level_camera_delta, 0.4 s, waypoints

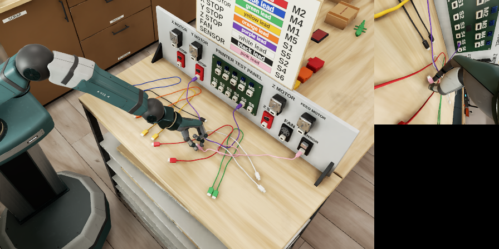R 32 986 683, 32 85 -43, 80 0 60, 2, tips 15 35 125, 16 60 126, 6 44 74. Base. Camera 1009, -1 78 62, 100 1 0

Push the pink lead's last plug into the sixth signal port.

R502504502500500501499t500500500i500499500m499500500 B500500500
